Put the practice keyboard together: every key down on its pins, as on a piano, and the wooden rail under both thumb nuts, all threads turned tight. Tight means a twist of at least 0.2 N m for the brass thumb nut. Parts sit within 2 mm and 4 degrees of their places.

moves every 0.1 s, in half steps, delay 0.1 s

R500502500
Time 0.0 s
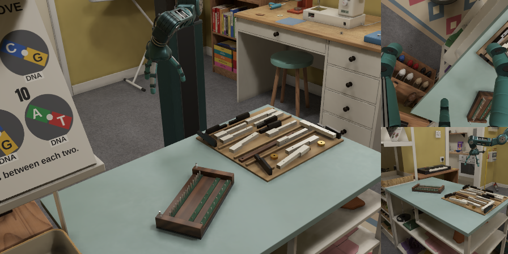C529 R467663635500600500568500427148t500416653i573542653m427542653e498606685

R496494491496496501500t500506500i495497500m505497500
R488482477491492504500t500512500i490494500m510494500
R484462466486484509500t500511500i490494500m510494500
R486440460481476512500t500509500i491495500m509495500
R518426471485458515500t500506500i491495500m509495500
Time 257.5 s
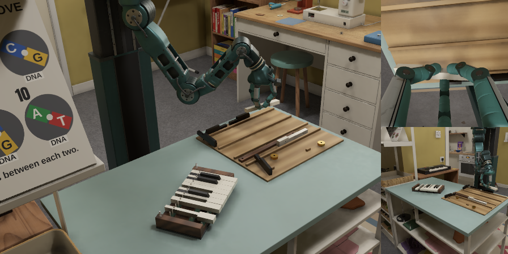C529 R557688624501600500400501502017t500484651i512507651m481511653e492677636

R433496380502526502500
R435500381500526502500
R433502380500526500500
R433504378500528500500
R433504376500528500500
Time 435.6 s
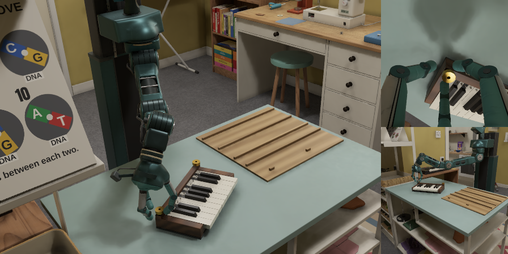C529 R467699488500600500547500588035t500475653i522513652m476514653e465660566

R533500495m504498499
R536500507m501500500
R537502521m499501500
R530504528i493496498
R514504533i491495497
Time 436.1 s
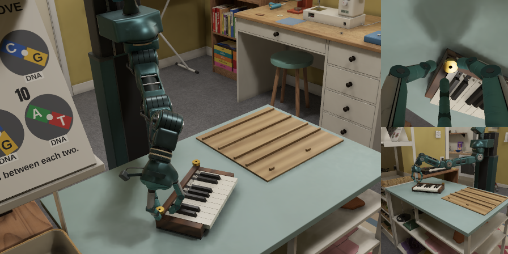C529 R473698491500600500547501588036t500475653i525515653m479512652e469663567

R495504534i493496498
R478502528i499499500
R466504523t500503499i501501501
R459504515t500508498
R464504501t500510497
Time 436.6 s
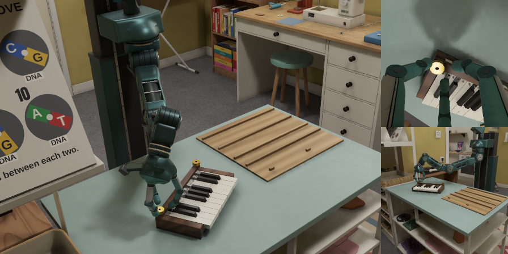C529 R469698496500600499547501588036t500470654i521512652m478512652e466673569

R473502484t500509497
R484502471t500502499
R495502463t500498501
R501502462t500497501
R512502479m507496498
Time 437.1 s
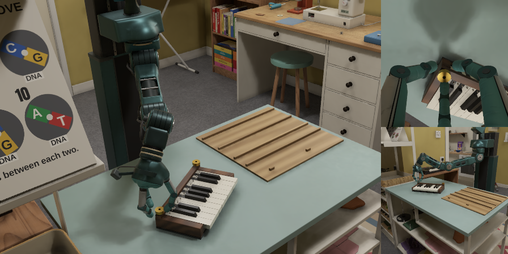C529 R466699490500600500547500588037t500475652i521512653m473516654e465664567

R522500498m508496498
R521500514
R511502519m501499500
R503504514m499501501
hold
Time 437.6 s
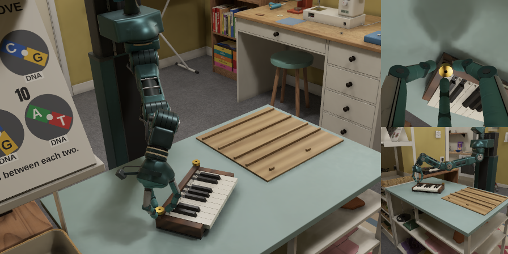C529 R469698492500600500547501588033t500475652i522513653m480512652e467667567

hold
R500506500502458500500i499499500m501500500
R500508500502422500500t500503500i497498500m503498500
R498508500500434500500t500505500i495497500m505497500
Rt500505500i495497500m505497500
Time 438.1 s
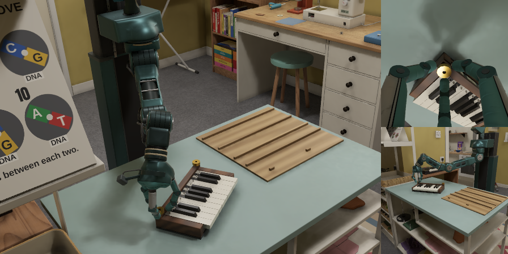C529 R469699492499600500513500599028t500477653i519511653m481511653e463671568

Rt500505500i495497500m505497500
Rt500505500i495497499m501499499
Rt500501500i498499499m503499499
Rt500509496i487493493m513492493
Rt500517490i477487485m524486485
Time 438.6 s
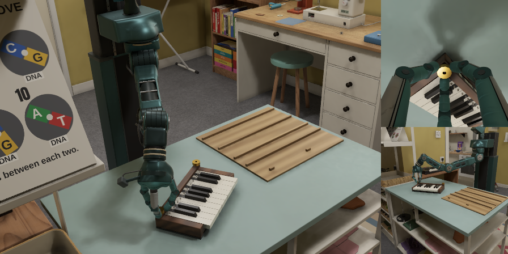C529 R469699492500600500511500599022t500481653i516509653m483510653e463671568

Rt500523486i471483479m530482478
Rt500522487m529483479
R500500500500506500500
R500500502500542500500
R500500502500580500500m529484480
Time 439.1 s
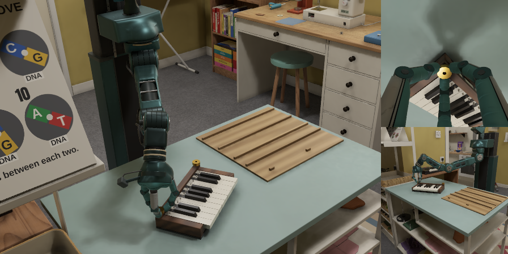C529 R469700492500600501521500598019t500482651i515509652m485509652e464670568

R502500500500594500500
R502500500500590500500
R500500502500572502500
R500500502500538502500
R500500502500512502500
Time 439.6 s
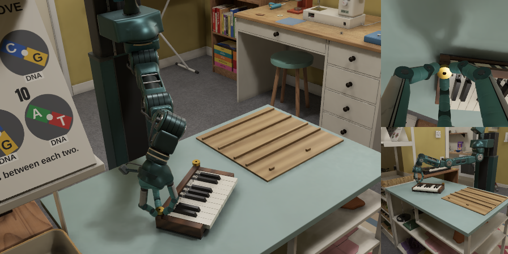C529 R469700492500600501576500565019t500482651i515509652m485509652e469656566

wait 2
Rt500512494i484491491m517490491
Rt500501499i498499499m502499499
Rt500499500i501500500m499500500
Rt500499500i501501500m499501500
Rt500499500i501501500m499501500
Rt500498500i502501500m499501500
Rm499501499
hold
Rt500500499
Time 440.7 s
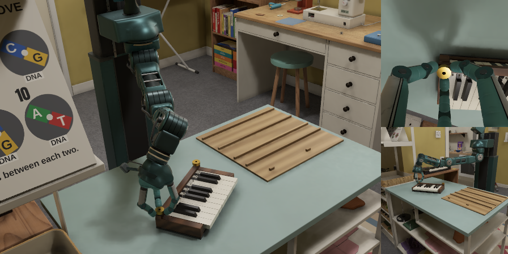C529 R469699492500600501577500564027t500478652i518511652m481511652e469656566

Rt500500499i502501500m498501500
R500502500500486500500t500499500
R502502498500456500500
R500502500500432498500t500499501
R500502500500414498500t500499501
R498502502498402500500i499500500
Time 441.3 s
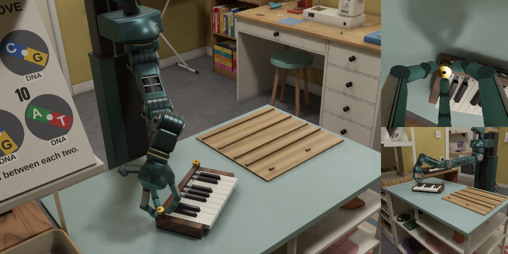C529 R469699492500600501551499586030t500477652i520512652m480512652e466667567

R498502500498424500500t500504500i496498500m504498500
R498502500500464500500t500505500
Rt500505500i496498500
Rt500499500i496497500m504498500
Rt500502499i497498499m502499499
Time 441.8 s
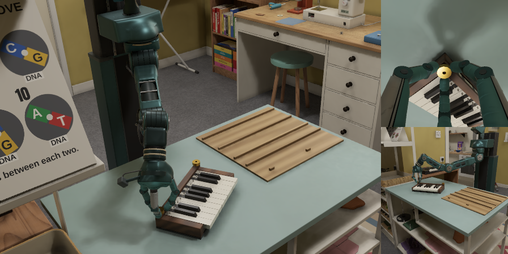C529 R469699492500600500511500599023t500479653i517510653m483510653e463671568

Rt500511495i486492493m513492493
Rt500521490i477487485m523487485
Rt500524487i472484480m528484481
hold
Rt500522488
R502500500500532500500m526485482
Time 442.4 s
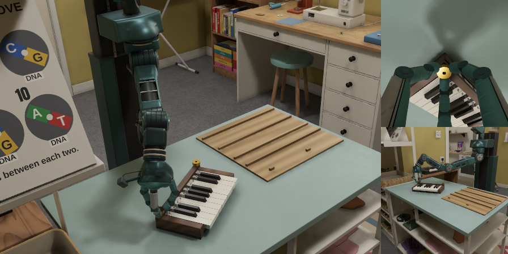C529 R469699492500600500511500599019t500482652i515509652m484509651e463671568

R502500502500574500500
R502500500498572500500
R502500500498538500500
hold
hold
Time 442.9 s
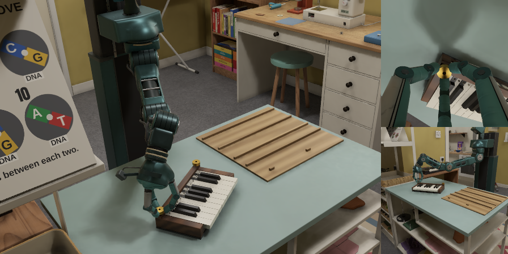C529 R469699492500600500549500587019t500482652i515509652m484509651e467667568

R502500500502534500500
R502500500500568500500
R500500500500564502500
R500500502500532502500
R500500502500510500500
